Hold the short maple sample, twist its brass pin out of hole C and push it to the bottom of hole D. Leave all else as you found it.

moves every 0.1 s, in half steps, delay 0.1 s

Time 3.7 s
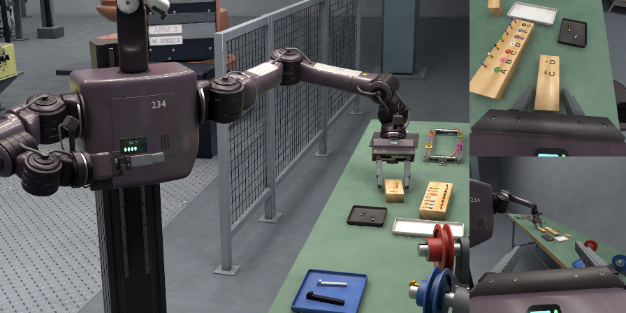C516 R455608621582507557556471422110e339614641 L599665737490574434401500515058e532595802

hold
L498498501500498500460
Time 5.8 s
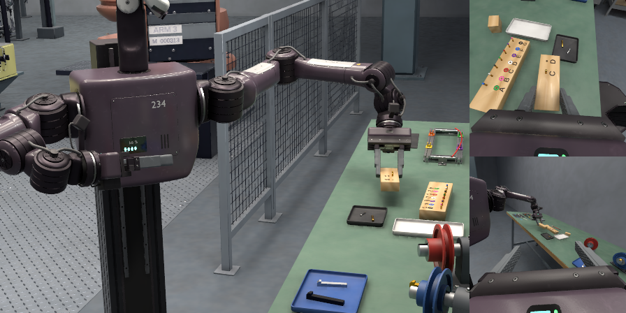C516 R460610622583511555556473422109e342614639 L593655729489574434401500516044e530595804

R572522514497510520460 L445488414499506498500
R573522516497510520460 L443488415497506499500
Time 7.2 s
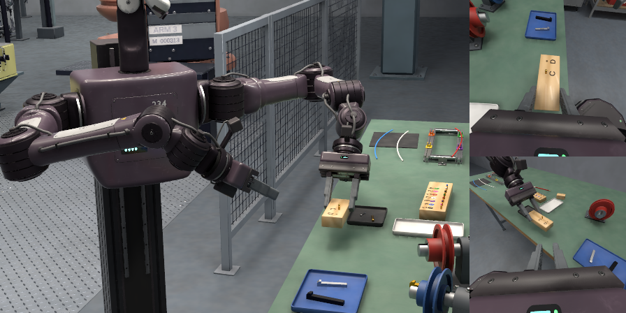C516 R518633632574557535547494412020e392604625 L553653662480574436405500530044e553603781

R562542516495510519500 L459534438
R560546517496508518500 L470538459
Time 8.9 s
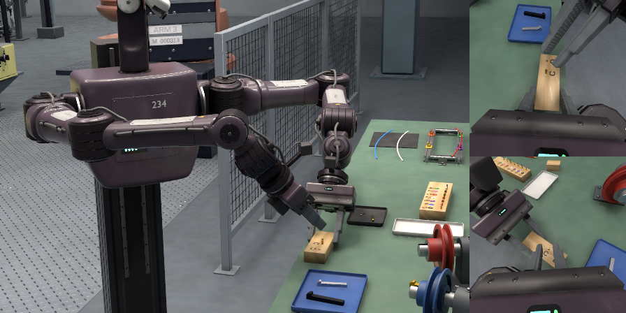C516 R541651638561575524537500407020e424599636 L543665647479575437405500531044e560604765

hold
R501506502
R505512504
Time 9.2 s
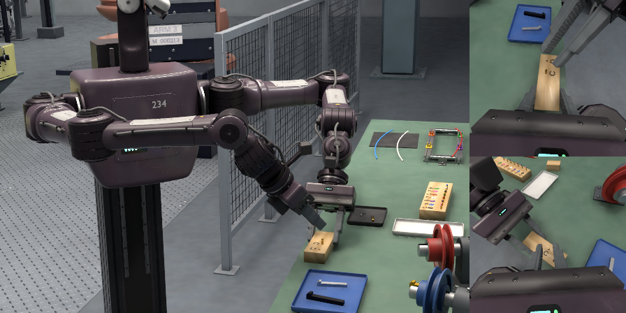C516 R541651638561575524537500407020e424599636 L543665647479575437405500531044e560604765

R507522505
R509526504
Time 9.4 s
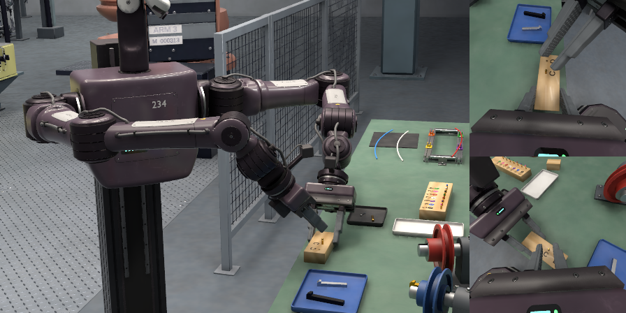C516 R542653638561575524537500407020e425600637 L543665647479575437405500531044e560604765

R507528505
R505524504
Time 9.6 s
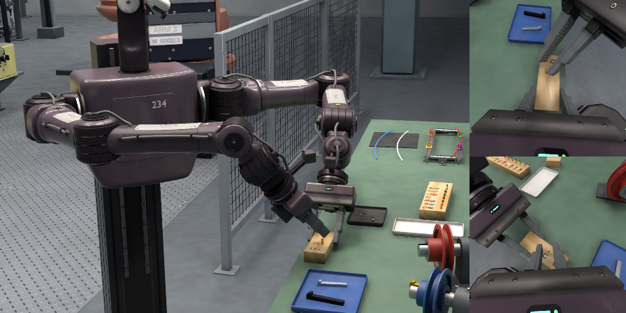C516 R543656639561576524537500407020e426601637 L543665647479575437405500531044e560604765

R501516502
R498508501
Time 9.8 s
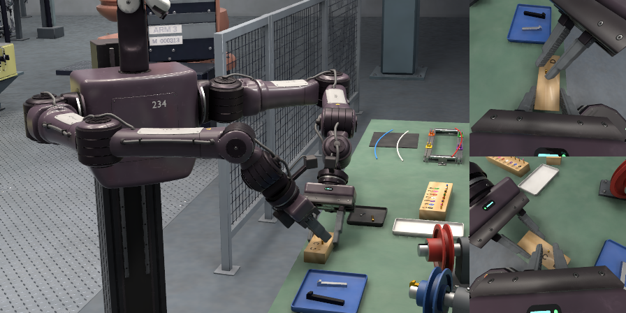C516 R544659639561576524537500407020e427603638 L543665647479575437405500531044e560604765

R497504502
hold
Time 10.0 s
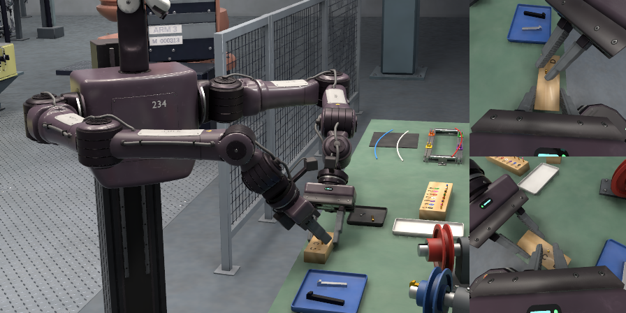C516 R544659639561576524537500407020e427603638 L543665647479575437405500531044e560604765

hold
R498498501500500500493
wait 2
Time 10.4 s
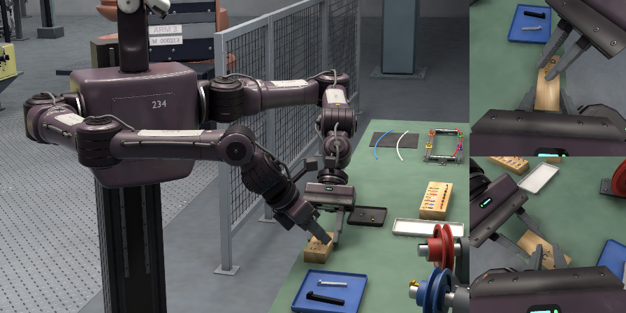C516 R544660639561576524537500407020e427603638 L543665647479575437405500531044e560604765

hold
hold
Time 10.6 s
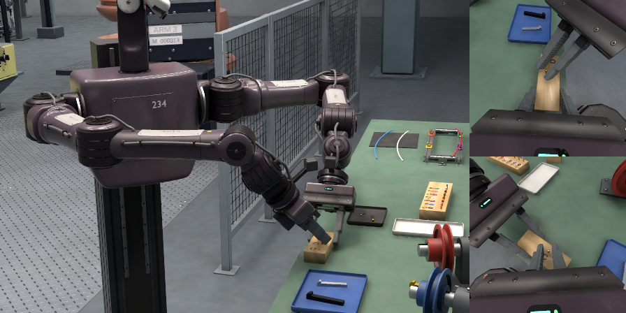C516 R544660639561576524537500407013e427603638 L543665647479575437405500531044e560604765

hold
R497498499500500500487
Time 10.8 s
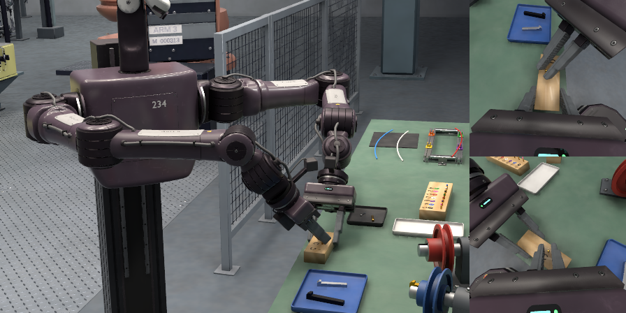C516 R544660639561576524537500407013e427603638 L543665647479575437405500531044e560604765

hold
hold
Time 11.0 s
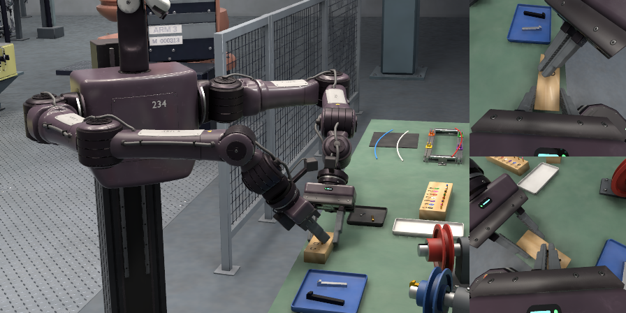C516 R544660639561576524537500407003e427603638 L543665647479575437405500531044e560604765

hold
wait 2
R498498501500510500500
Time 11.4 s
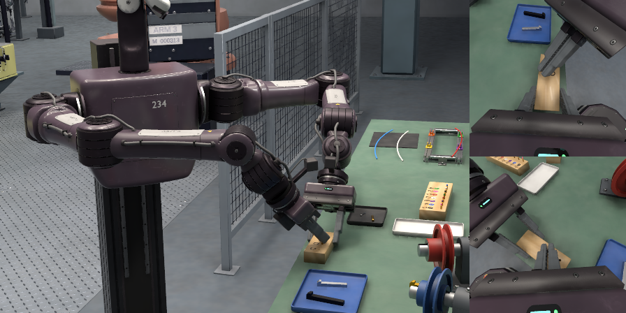C516 R544660639561576524537500407002e427603638 L543665647479575437405500531044e560604765

R498498501500520500500
R498498501502526499500
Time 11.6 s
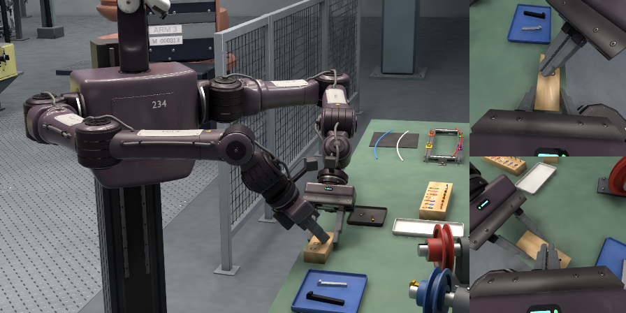C516 R544660639562576521532500405003e427603638 L543665647479575437405500531044e560604765

R497496499502532499500
R497496499500534500500
